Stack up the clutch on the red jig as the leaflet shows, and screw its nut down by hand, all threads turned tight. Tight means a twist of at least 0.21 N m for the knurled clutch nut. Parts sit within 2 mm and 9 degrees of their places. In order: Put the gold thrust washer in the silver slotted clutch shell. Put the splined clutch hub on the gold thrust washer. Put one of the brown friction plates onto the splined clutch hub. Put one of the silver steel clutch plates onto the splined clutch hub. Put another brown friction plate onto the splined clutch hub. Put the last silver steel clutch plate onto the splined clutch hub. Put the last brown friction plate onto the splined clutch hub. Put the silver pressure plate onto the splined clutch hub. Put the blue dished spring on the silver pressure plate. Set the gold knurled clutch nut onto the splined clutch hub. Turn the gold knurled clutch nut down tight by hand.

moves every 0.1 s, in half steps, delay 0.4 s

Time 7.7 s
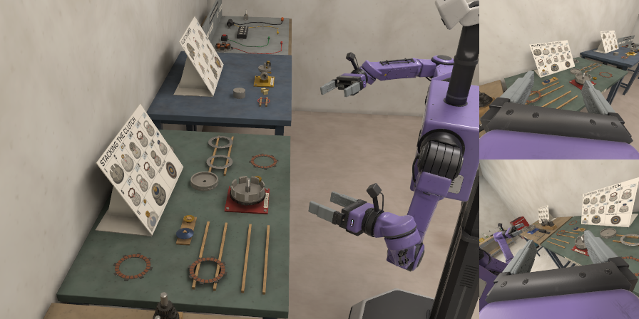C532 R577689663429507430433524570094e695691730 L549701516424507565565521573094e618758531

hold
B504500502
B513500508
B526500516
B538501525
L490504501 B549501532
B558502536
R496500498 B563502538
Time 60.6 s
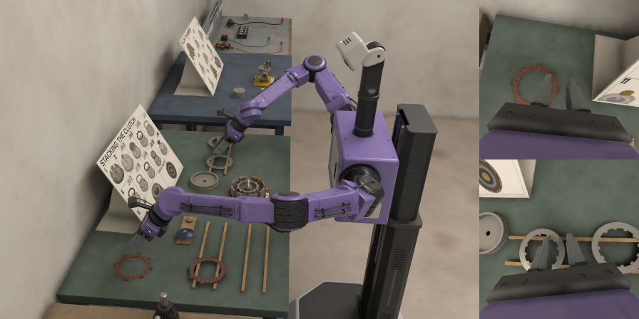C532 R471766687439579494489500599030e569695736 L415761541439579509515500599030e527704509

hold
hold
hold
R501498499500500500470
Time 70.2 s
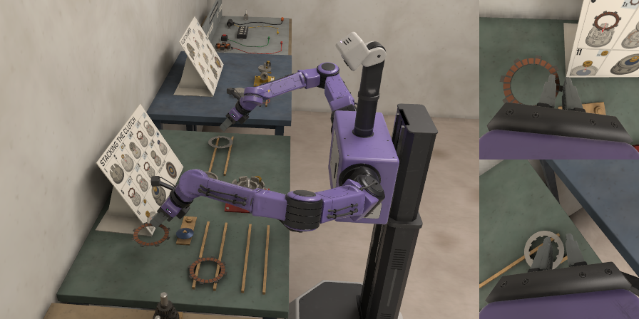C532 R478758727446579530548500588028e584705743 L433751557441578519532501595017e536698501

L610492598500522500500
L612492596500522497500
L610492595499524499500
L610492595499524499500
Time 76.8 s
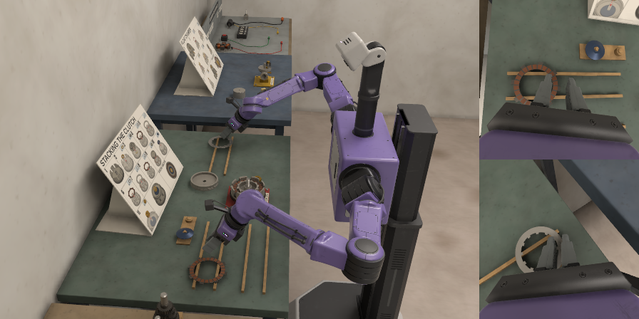C532 R477769727446579530548500588014e582706742 L473758536444582514524500597029e571718478

R508420464500490500500
R514410434500488500500e507490499
R522420404500486500500
R526440384500486500500
R529462370500484500500
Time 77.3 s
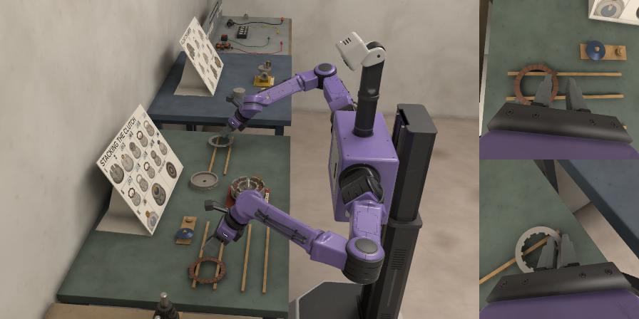C532 R477766726446579529547500588014e583706743 L472758536444582514524500597029e571718478

R531476363500484500500
R533486359499484499500
R533488359499484499500
R530490359499484499500
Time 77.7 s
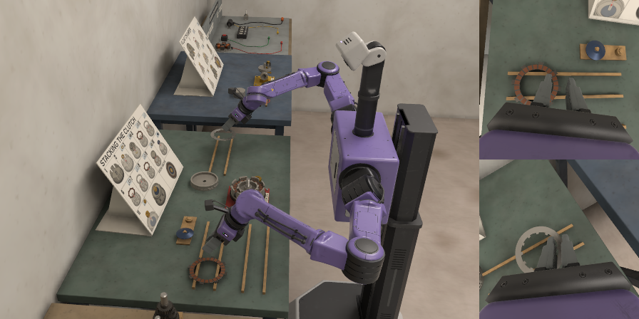C532 R480752713443578525541500591014e583703742 L472758536444582514524500597029e571718478

R530490359499484499500
R529492357500484500500
R527492356499484499500
R529492357499484499500
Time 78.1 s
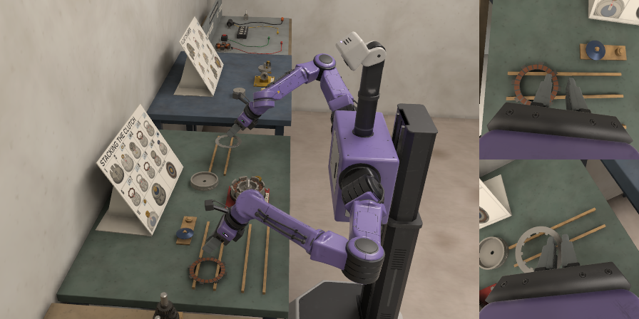C532 R485749691441578521533499594014e577693738 L472758536444582514524500597029e571718478

R531490357497484500500
R537490358497484500500
R538490359497484500500
R535492368500484500500
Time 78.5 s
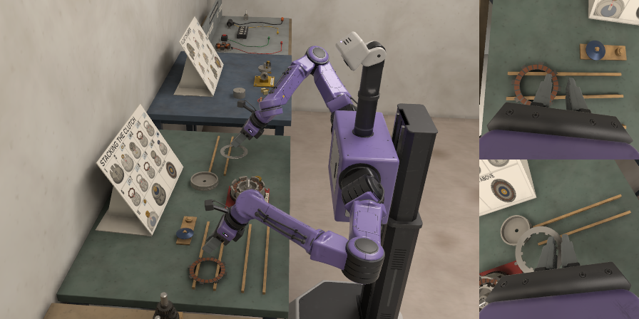C532 R490747668440578516525499597014e567683728 L472758536444582514524500597029e571718478

R530492380500486500500
R523494405497488500500
R516496430497492500500
R510498460497494500500
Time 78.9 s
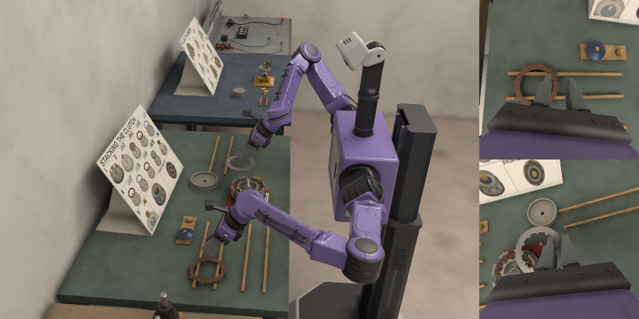C532 R497745643439579510516499599014e554673710 L472758536444582514524500597029e571718478

R504500478
hold
hold
hold
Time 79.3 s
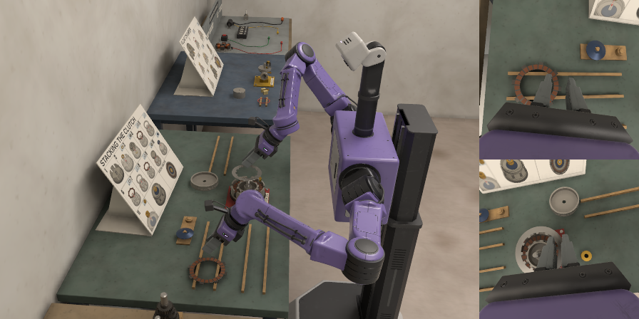C532 R500744629438578507510499599014e550671702 L472758535444582514524500597029e571718478

hold
hold
hold
hold
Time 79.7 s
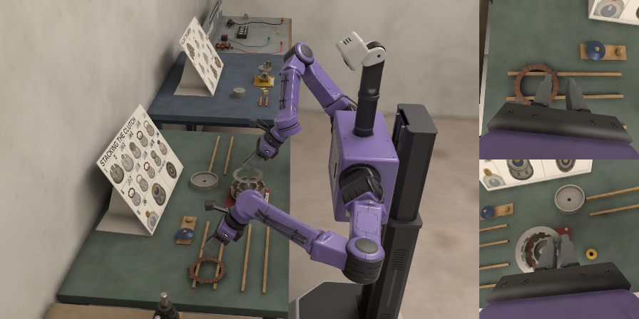C532 R501744626438579505508500600014e549671700 L472758536444582514524500597029e571718478

R500510497503500500500
R500522494507498499500
R500534494510498499500
R500538497510498499500
R501540499508500501500
R501536501
R501528501
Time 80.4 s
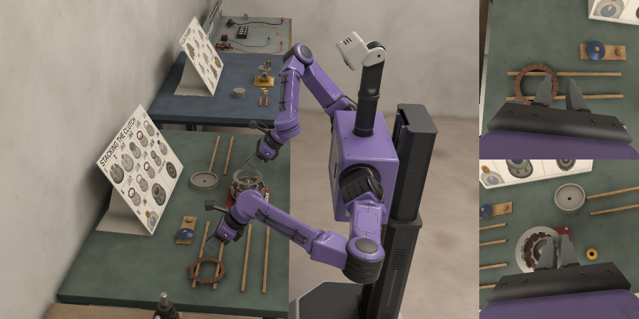C532 R501746626439579507508497600014e548671699 L472758536444582514524500597029e571718478

R500518500
R500510500
R500506500
R500504503
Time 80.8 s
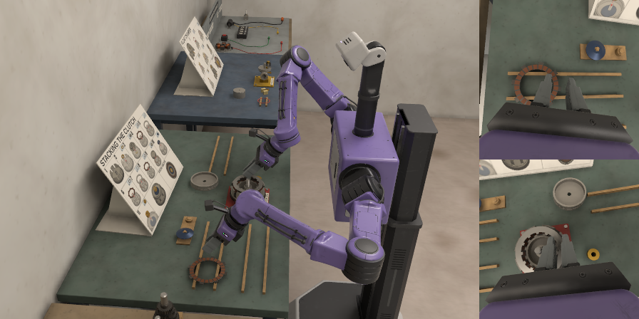C532 R501752625438578510508493599014e545671694 L472758536444582514524500597029e571718478

R501502504
hold
R501500501500500500511
hold
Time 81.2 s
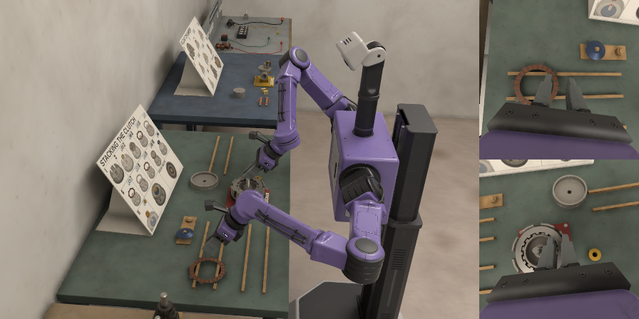C532 R501755625438578510508493599014e544672693 L472758536444582514524500597029e571718478

hold
hold
hold
hold
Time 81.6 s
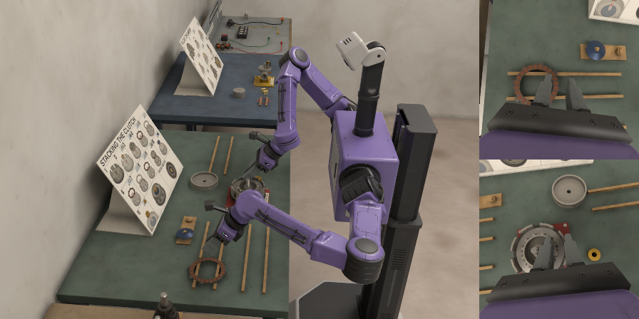C532 R501755626438578510508493599026e544672694 L472758536444582514524500597029e571718478

R501476501 L500514500
R496454504500498500497 L501528501
R473442518499494499500 L501542501
R447450536497490500500 L501544501
R420476552496488498500 L501540501
R402502565494486500500 L501530501
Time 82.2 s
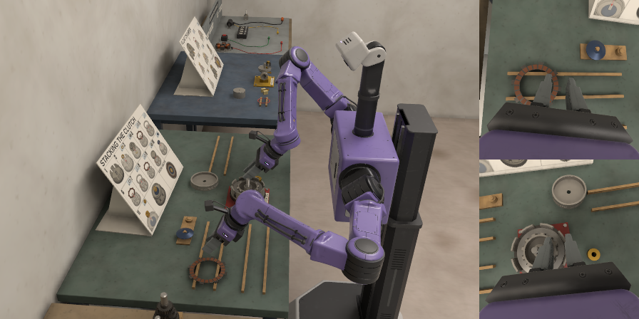C532 R501753626438578510508493599025e544672694 L472759536444582514524500597029e571718478

R395524569494484500500 L500520500
R395534571496482501497 L500514500
R395538571496482501500 L500508500
R396540570496482501500 L500506500500498500479
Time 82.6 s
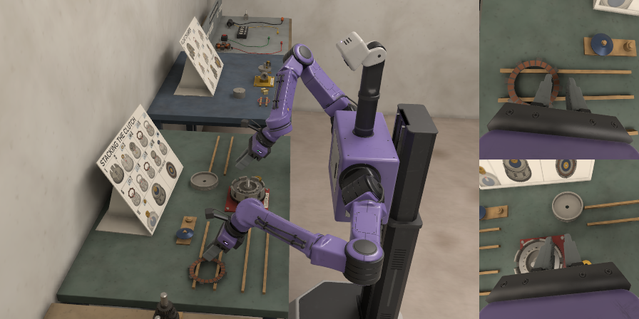C532 R490746633439579505501495600022e548674705 L473767536444582514524500597029e571719478

R402538565496484501500
R413534558496486501500
R433526545496490501500
R451518532497492500500
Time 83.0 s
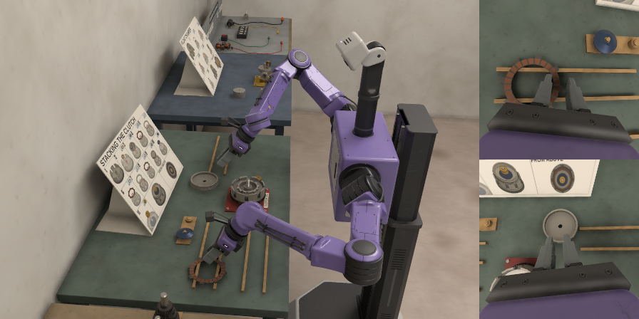C532 R475751642439579498493497600019e548681712 L473768536444582514524500597029e571719478

R472510520
R484504509
hold
hold
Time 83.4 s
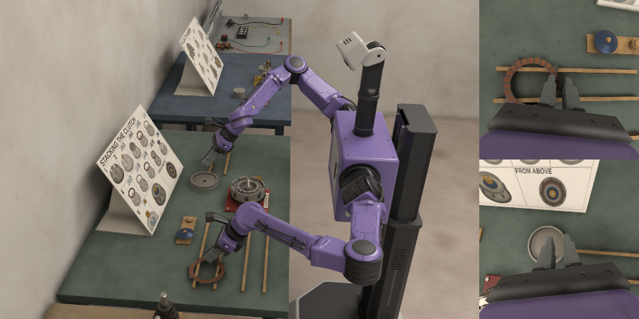C532 R461757651439579491485500599019e547689717 L473769536444582513523500597018e571719478

R500500500
hold
hold
L501474504500504500500
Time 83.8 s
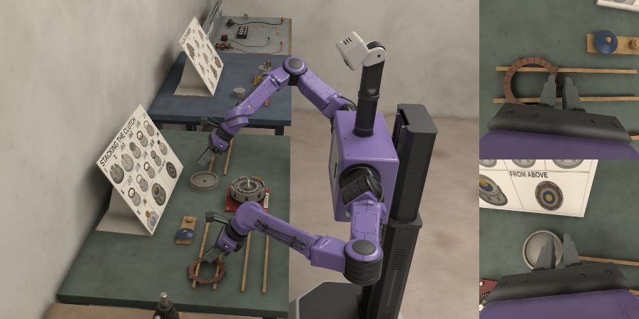C532 R458758653440579490484500599019e546691718 L473769536444582513523500597017e571719478

L506446513500510500500
L516418539500516500500
L530408570500520500500
L542420599500524500500
L549440619500526500500
L550462632500526500500
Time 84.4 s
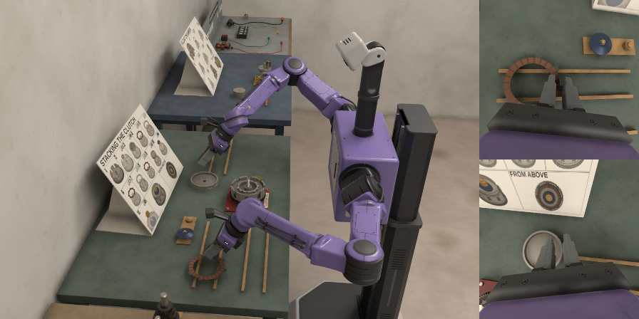C532 R458758653440579490484500599019e546691718 L473762538444582516527500596017e571718478

L548476639500526500500
L544484643501528499500
L539488647501528499500
L539488647501526499500
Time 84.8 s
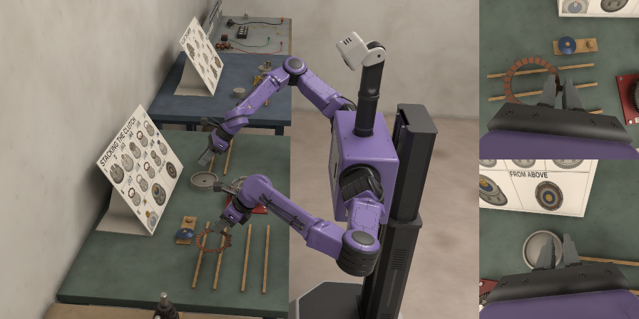C532 R458758653439579490484500599019e546691718 L479751553446582522538501592017e567713479

L543488646501526501500
R500500500 L554488642501526501500
L561488638503526500500
L571488635503526500500
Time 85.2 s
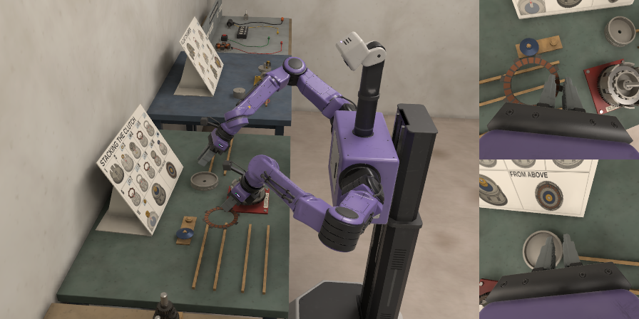C532 R458758653439579490484500599019e546691718 L486749576451582529552501586017e557700486

L577488629503526500500
L578490621503524500500
L570490609501522499500
L554492588501518499500
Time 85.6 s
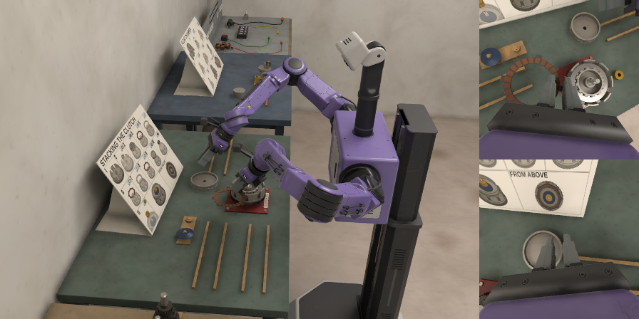C532 R458758653439579490484500599019e546691718 L494747599455582535563501578017e545688498

L537494566501514499500
L522496540
L511496522
L505498509501502501500
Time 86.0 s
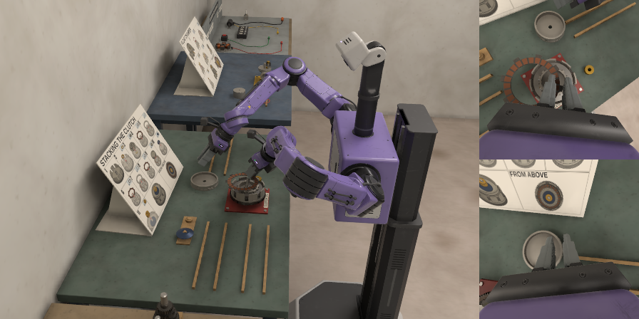C532 R458758653439579490484500599019e546691718 L507745620460582542573501568017e535680515

hold
hold
hold
L500512500500500497500
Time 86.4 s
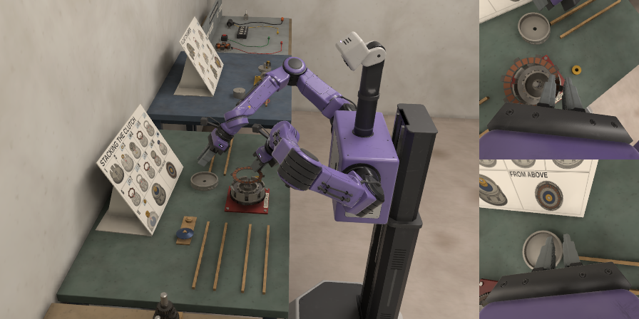C532 R458758653439579490484500599019e546691718 L510744625462582544576500565017e534679519

L500524500503498495500
L500536500505498493500
L500540500506498495500
L500540500
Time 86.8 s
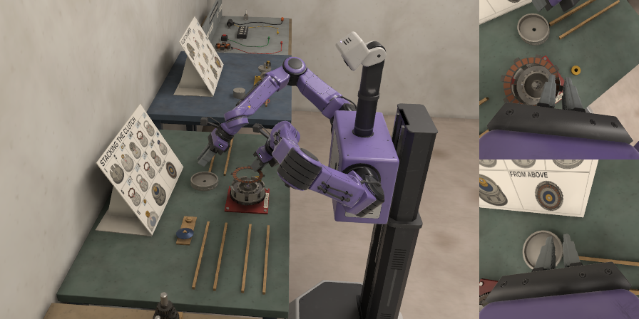C532 R458758653439579490484500599019e546691718 L510744625462581544576501565017e534679519

L501536499
L501528499
L500518500
L500512500
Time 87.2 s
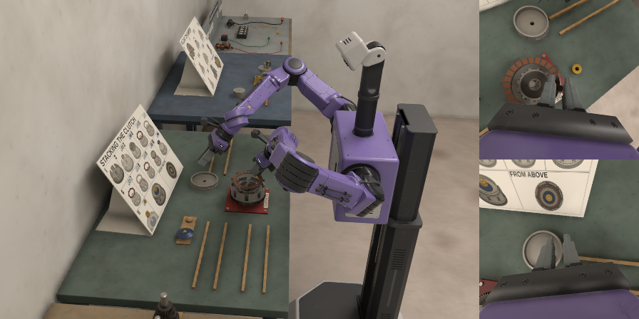C532 R458758653439579490484500599019e546691718 L510750625464582545575496566017e532681519

L500508500
hold
L500502500500500500510
L500500500500500500509
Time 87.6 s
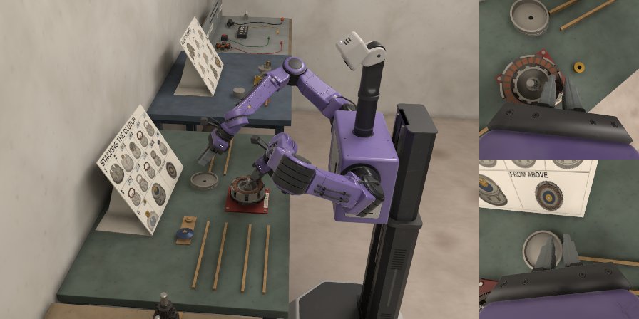C532 R458758653439579490484500599019e546691718 L510754625464581546575496566017e530683520

hold
hold
hold
hold
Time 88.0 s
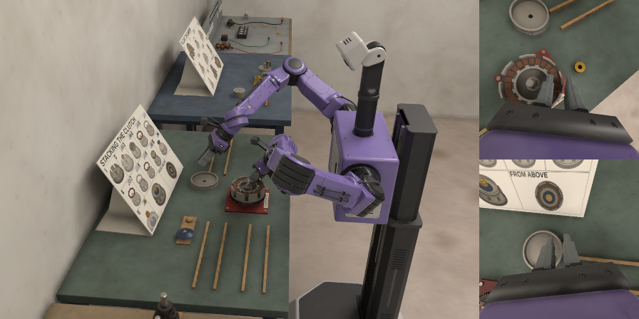C532 R458758653439579490484500599019e546691718 L510755625464581546575496566028e530684520

R500514500 L500476500
R500528500 L499450499500498500507
R500542500 L484424485500492500500
R501544499 L464416465499484501512
R500538497 L439436440499478501500
R500530497 L419466420500474503508
R499522499 L406496409500472503500
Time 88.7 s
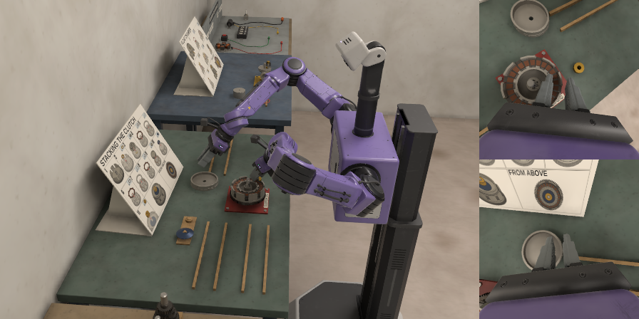C532 R458759653439579490484500599019e546692718 L510752625464581546575496566030e531683519

R500514500 L401514403500470503508
R499508501 L401524403497470503500
R500504500500500500481 L401530403497468503508
R500504500 L401532403498470504500
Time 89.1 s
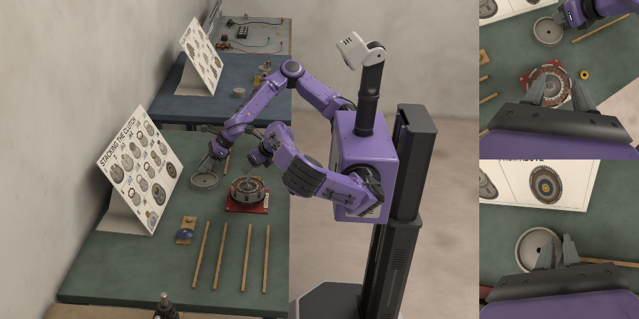C532 R458766653439579490484500599019e544695718 L500741615458581541566497575050e537682510

R500502500 L401532403498470504504
L403532402498470504500
L403534402500470503500
L403534402500470503500
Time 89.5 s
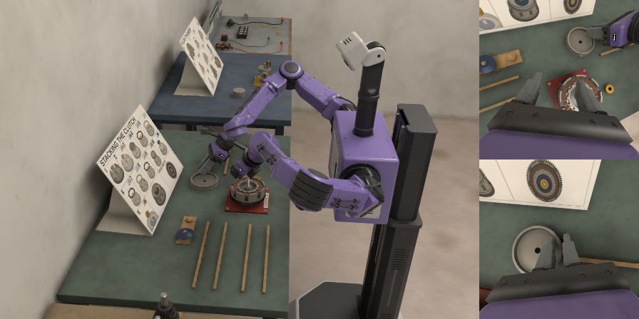C532 R458768653439579490484500599006e543695717 L486744601452581534555498584066e540686505

L402536405498470504500
L409534409498472504500
L420532421497474503500
L437526438499480501500
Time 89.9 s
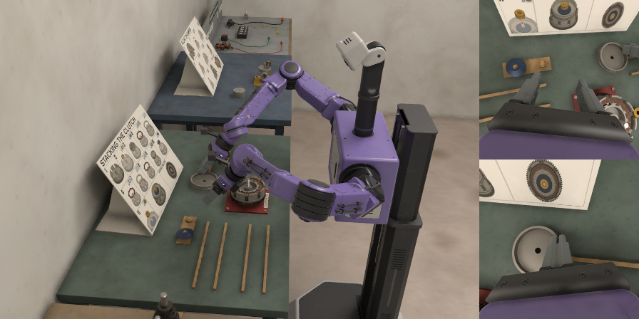C532 R458768653439579490484500599003e543695717 L470749585445580525540499592070e541690500

L456522456499486501500
L473514473500492503500
hold
hold
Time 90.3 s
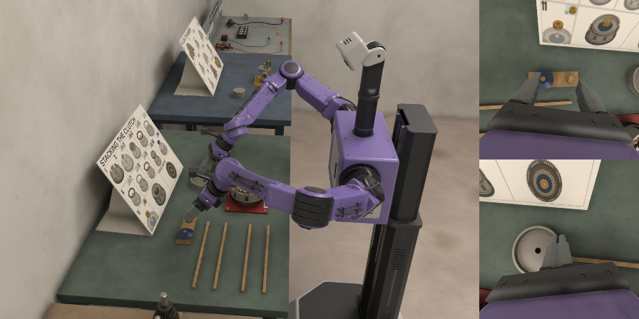C532 R458768653439579490484500599003e543695717 L455755570441579516525499597070e540694499

hold
hold
R501478499500498500500
R504452496500494500500
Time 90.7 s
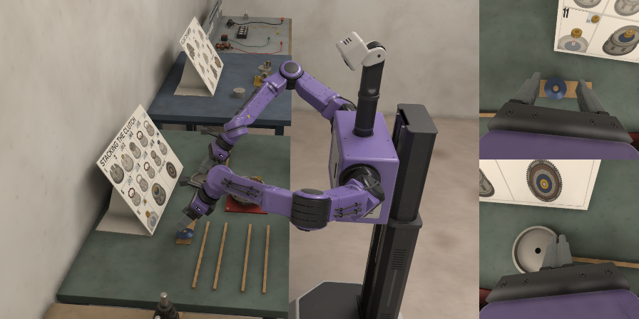C532 R458768653439579490484500599003e543695717 L449758564440579512519500598070e539695499

R513416488499490501500
R528394478499486501500 L500498500
R549390462499484501500
R567400449500482500500
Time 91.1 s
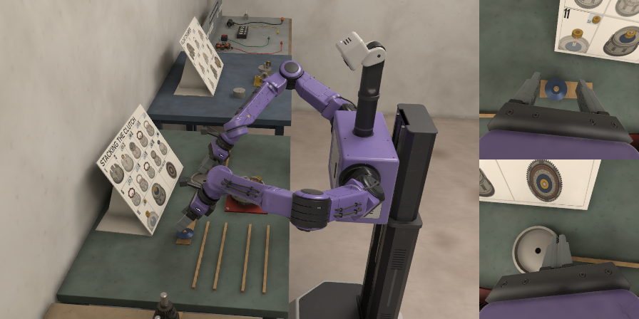C532 R458767653440579490483500599003e543695717 L449758564439579512519500598070e539695499

R583422434500482500500
R595440427501482499500
R604458421500482500500
R606470420500482500500
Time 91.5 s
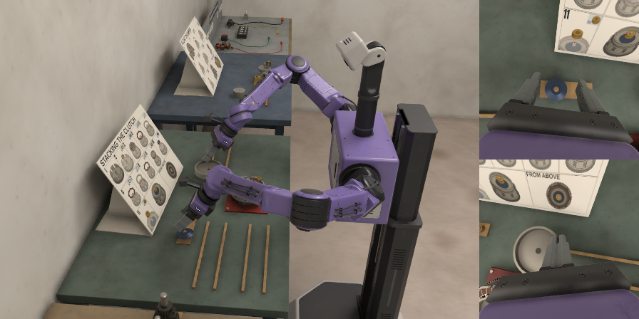C532 R463751649440579485476500597003e548690719 L449758564439579512519500598070e539695499

R601484424499484499500
R591494431499486499500
R570502446499490499500
R551508461500492500500
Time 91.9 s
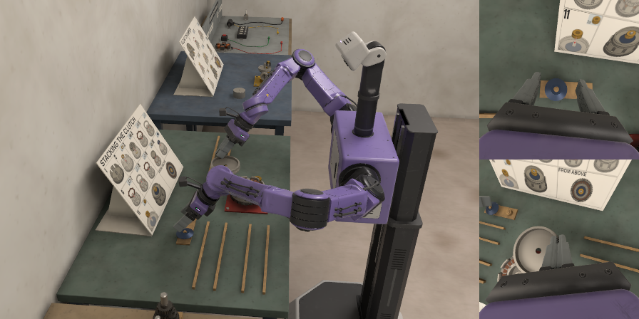C532 R478741637442579479466499594003e553684720 L449758564439579512519500598070e539695499

R531508478500494500500
R516504488
hold
hold
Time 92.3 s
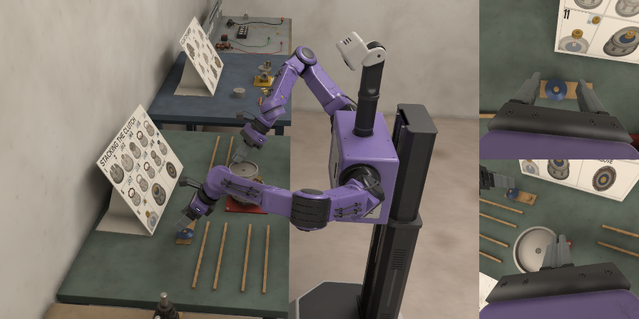C532 R492740627444579475459500591003e554680717 L449758564439579512519500598070e539695499

hold
R501508499497500500500
R501516499496500498500e499504501
R501522499494500500500
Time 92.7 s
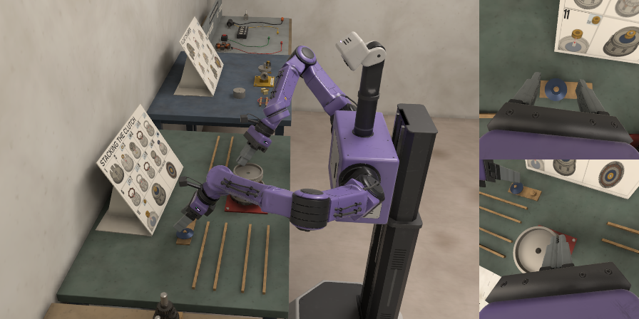C532 R495741625444579474457499590003e553679716 L449758564439579512519500598070e539695499

R500520497
R500516500497500500500
R500512500
R500510500
R501512499
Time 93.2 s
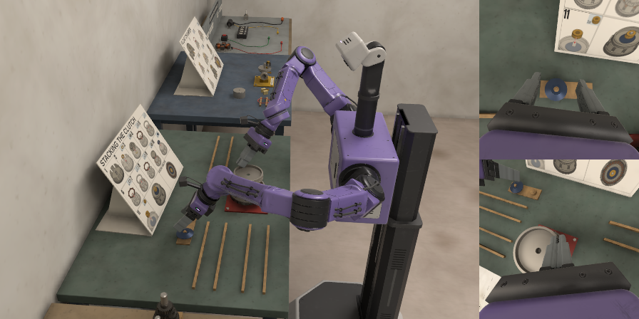C532 R495743625444579473457501590003e553680716 L449758564439579512519500598070e539696499

R501516499
R503522500
R501526501
R501528501
